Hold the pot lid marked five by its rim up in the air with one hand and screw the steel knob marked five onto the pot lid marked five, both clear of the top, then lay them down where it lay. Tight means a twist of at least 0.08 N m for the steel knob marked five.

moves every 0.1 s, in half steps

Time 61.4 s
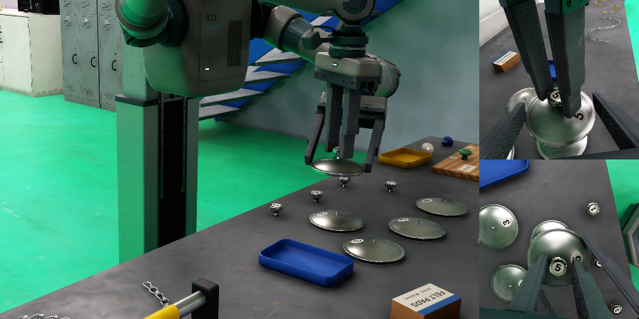C515 R548569514500600500458500591035e465485526 L547573512470550419406500534097e594551647

R499496502500360500500e510498502
R499498502500360500500
R499498502498360499500
R500498504500362500500e507508499
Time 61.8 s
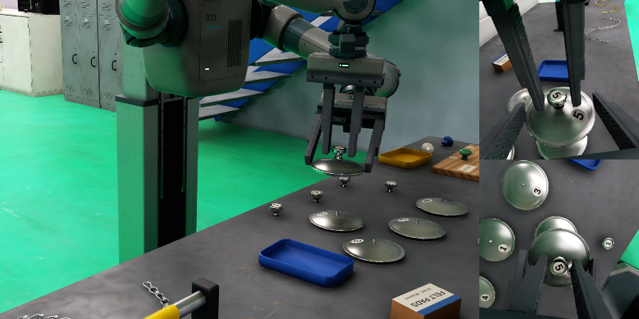C515 R548568513500600500404500526035e465485526 L547573512470550418406500534097e594551647

R498498504500362500500e506502501
R500496504500362500500
R500496504500360500500
R500496504500368500500
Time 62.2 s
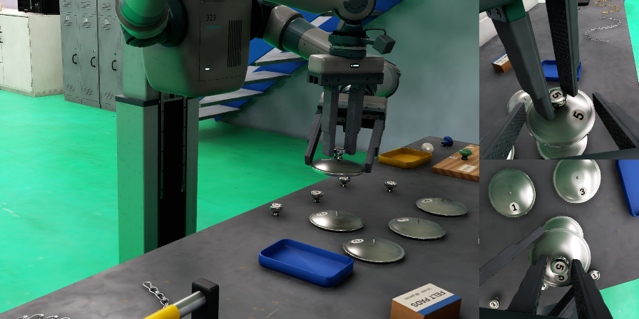C515 R548568514500600500408500460035e465485526 L547573512470550419406500534097e594551647

R499498502500404500500
R499498502500446500500
hold
hold
